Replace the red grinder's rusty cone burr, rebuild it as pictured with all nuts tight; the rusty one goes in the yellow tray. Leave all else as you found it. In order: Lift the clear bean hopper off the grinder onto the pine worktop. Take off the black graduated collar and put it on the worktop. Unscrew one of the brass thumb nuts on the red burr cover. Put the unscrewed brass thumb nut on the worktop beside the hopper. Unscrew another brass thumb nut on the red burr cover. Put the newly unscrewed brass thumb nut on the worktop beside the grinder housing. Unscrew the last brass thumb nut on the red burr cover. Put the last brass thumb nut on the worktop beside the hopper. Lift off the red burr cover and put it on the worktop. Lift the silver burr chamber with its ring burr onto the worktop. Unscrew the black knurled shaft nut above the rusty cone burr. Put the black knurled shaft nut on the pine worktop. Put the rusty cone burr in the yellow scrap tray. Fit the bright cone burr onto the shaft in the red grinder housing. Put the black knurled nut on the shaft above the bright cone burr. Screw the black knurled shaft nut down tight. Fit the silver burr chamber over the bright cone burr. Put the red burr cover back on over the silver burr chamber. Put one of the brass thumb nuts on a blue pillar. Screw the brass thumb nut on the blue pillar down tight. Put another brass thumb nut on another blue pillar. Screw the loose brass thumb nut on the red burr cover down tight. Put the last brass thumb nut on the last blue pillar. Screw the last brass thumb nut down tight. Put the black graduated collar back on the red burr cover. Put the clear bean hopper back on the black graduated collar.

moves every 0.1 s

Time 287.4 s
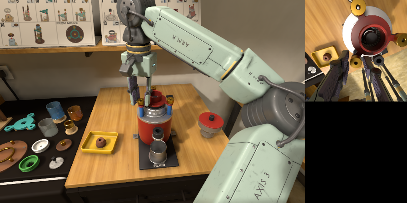C535 R489566349500600500596500472030e557543302 E499535

R500499500500439500500e500500501
R500501500500443500484e499506505
R500500500500459500500
R500500500500477500500
R500500500501491500500
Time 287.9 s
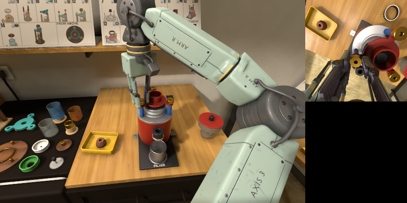C535 R489566348500600499585500553024e556546304 E499535

hold
R500500500500500500500
hold
hold
hold
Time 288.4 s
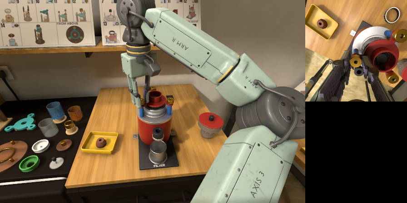C535 R489566348500600500583500555023e556547305 E499535

R500500500500525500500
R500500500500550500500e501477484
R500500500500562500500
R500500500500562500500
R500500500500561500500
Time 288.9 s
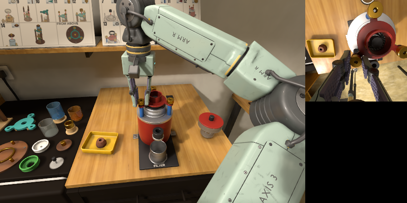C535 R489566348500600500599500490023e557537297 E499535

R500500501500561500500e498488492
R500500501500562500500e500498498
R501500501500558500500e500503502
R501500501500541500500e500502501
R501500501500519500510
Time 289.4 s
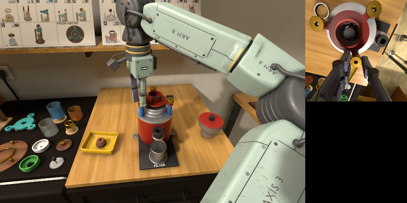C535 R489566348500600500534500406023e556534295 E499535

R501500501500484500507
R500500500500455500500
R499500500500441500500
R500500500500438500500e500518514
R500500500500438500500e500509507
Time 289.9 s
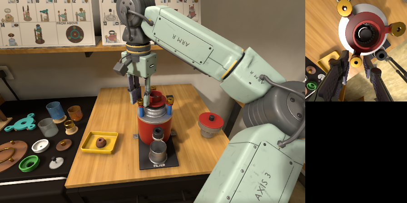C535 R489566348500600500588500452030e557543302 E499535

R500500500500439500500e499501502
R500500500500438500500e499498499
R500500500500442500484e499502502
R500500500500459500500
R500500500500482500500
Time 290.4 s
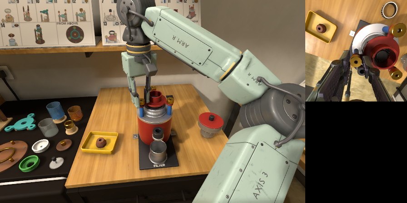C535 R489566349500600500587500549024e557545303 E499535

R500501500500516500500
R500501500500545499500
R500501500500559499500e500473480
R500501500500561500500
R501501500500562500500e499481485
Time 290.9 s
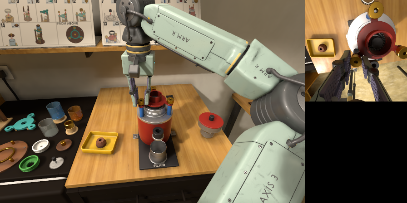C535 R489566349500600500598500479023e556536297 E499535

R501501500500562500500e500494495
R501501500500561500500e500498498
R500501500500558500500e500500500
R501501500500541500500
R501501500500519500510e501505504
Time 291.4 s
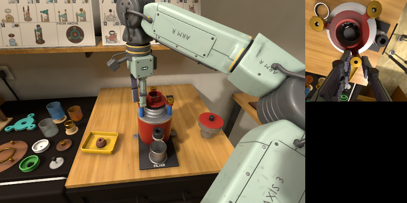C535 R489566348499600500534500406023e556533295 E499535

R501501500500484499507
R501501500500455500500
R500500500500442500500
R499500500500438500500e499516512
R499500500500439500500e499504504
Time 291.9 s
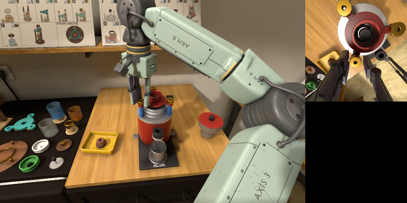C535 R489566348500600500588500452030e557543302 E499535

R500499500500440500500e499498500
R500500500500439500500e500499500
R500500501500442500484
R500500501500459500500
R500501500500482500500
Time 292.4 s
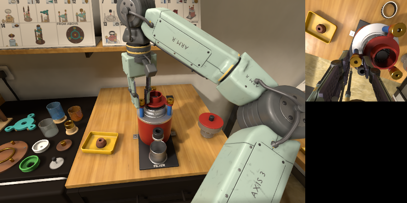C535 R489566349500600500590500544027e556547304 E499535

R500500499500515500500e501490492
R500500500500544500500
R500500500500559499500
R500500500500561499500
R500500500500563500500
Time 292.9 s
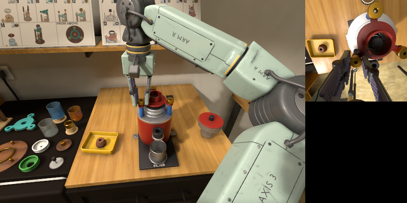C535 R489566349500600500598500479023e557537298 E499535

R500500500500561500500e499488491
R500500500500560500500e500497498
R500500500500558500500e500503502
R500500500500541500500e500502502
R500500500500519500510
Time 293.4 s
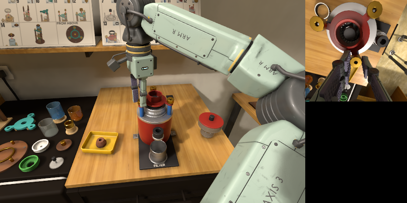C535 R489566348500600500535500406023e557534295 E499535

R500500500500485500507
R500500500500455500500
R500501501500440500500
R501501501500440499500e499517513
R500500500500438499500e498508507
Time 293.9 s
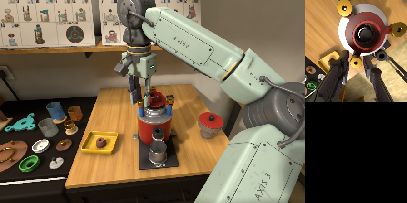C535 R490566349500600500588500452030e557543302 E499535

R499499499500439500500e499500501
R500500500500438500500e500496498
R501500500500443500484e500502502
R500500500500459500500
R499500500500477500500
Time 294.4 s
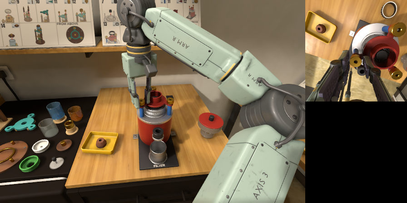C535 R489566349500600500588500548026e557545303 E499535

R500500500500491500500
hold
hold
hold
hold
